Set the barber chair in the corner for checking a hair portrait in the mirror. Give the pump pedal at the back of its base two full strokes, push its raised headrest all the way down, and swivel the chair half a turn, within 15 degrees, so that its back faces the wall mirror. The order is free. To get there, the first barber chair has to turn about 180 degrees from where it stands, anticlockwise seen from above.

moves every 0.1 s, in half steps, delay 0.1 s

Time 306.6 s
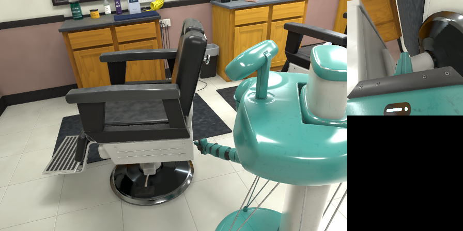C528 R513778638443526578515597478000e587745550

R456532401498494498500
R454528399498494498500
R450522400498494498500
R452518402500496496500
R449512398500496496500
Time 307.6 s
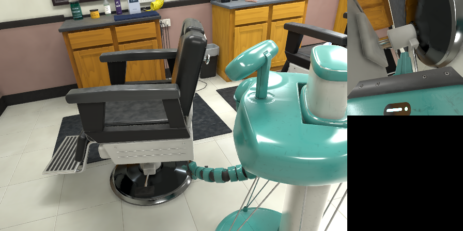C528 R488786586438531572521595477000e581752530

R442476404502496498500
R440468411
R441456419504498500500
R438442427504500502500
R439428437504502506500
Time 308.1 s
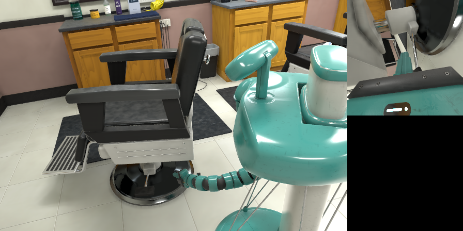C528 R473776564437530572523595480000e568754520

R437420447505504508500e435492465
R440414455507504507500
R443410465507506507500
R443404469507506511500
R446402478507508511500
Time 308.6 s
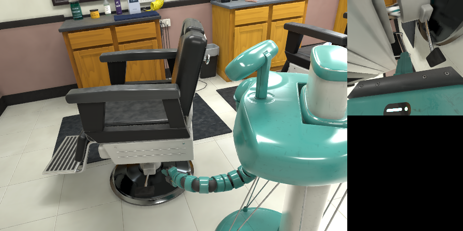C528 R457754553438522576515598484000e550750513

R449404486507508511500
R455412494505508510500
R466432499505506508500
R478456504504504506500
R490478503
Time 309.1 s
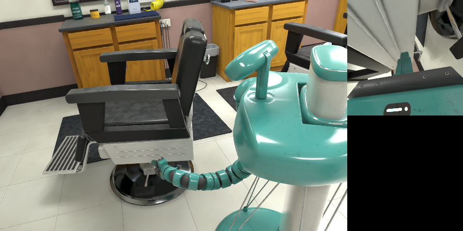C528 R447735551442514580507599487000e535744511

hold
hold
hold
R493482511502504502500
R488468523504508506500
R510470525506508505500
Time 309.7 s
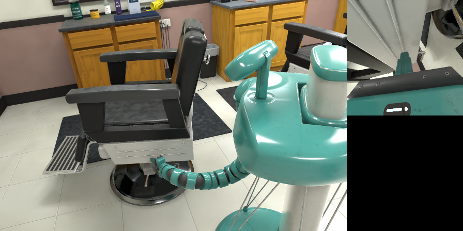C528 R445731554444511582504599489000e532743512

R540482519506508503500
R555492513504506504500
R555496511504504504500
R553498512504504504500
R551500512504506502500e541508509
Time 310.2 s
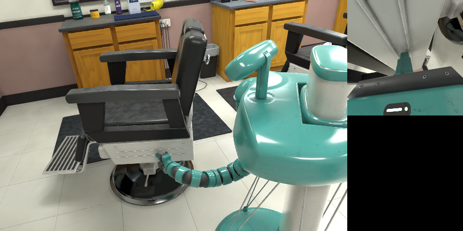C528 R456729558447507585501600493000e539743515

R551500516504506502500e543508508
R554498518504504504500
R564498527506506503500
R575500538508510501500
R587500551508514501500
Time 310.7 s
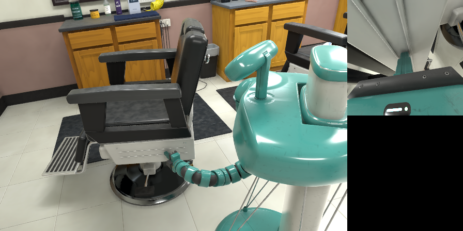C528 R471729561449502586499600497000e555745520

R589500559508514503500
R589500563508514503500
R585500563508514501500
R582500563508514501500
R576500564508516501500
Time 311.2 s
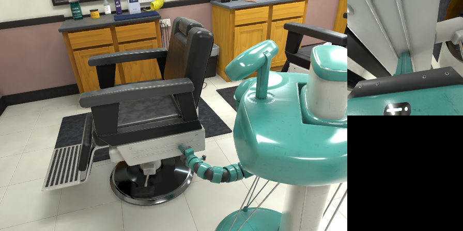C528 R492729575456495590497600504000e574744526

R576500566508516501500
R574500568506514501500
R570500572506514501500
R566498575504512502500e538500493
R563498581504512502500
